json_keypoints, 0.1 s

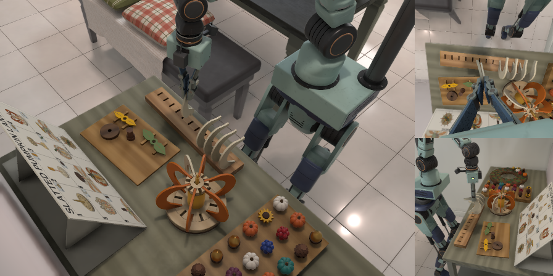R 400 -173 207, 0 0 -100, -33 95 0, 4. Base. Camera 888 368 939, -45 -42 -79, -73 68 6
{"arm": {"points": [400.1, -172.5, 327.5, 403.8, -184.1, 207.5, 395.9, -161.3, 207.5]}, "base": [0.0, 0.0, 0.000]}

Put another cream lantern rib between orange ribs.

{"arm": {"points": [404.3, -161.6, 332.9, 408.9, -170.6, 213.0, 399.3, -153.0, 212.9]}}
